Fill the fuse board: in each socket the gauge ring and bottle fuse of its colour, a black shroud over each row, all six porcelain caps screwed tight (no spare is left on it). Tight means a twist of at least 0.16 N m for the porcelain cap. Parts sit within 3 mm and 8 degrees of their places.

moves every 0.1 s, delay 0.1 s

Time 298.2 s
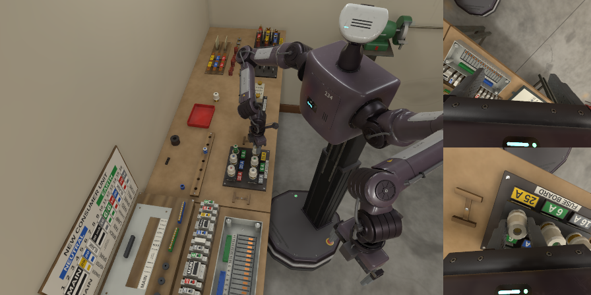C551 R529796489500600500526500403033e521708561 L570698317500600500543500410110e631621362

hold
R499500501500501500510
hold
hold
hold
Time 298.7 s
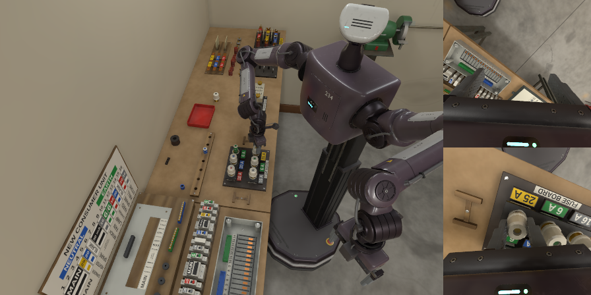C551 R529796489500600500526500403033e521708561 L569698317500600500543500410110e631621362

hold
hold
R501498501500499500500
R502495501500494500500
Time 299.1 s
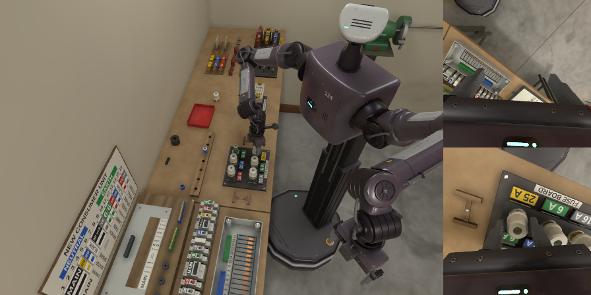C551 R528796489500600500525500403043e521708561 L569698317500600500543500410110e631621362

R501490501500487500504
R500482502500477500500
R499476505500469500500e494485504
R493480519500472501500e503473517
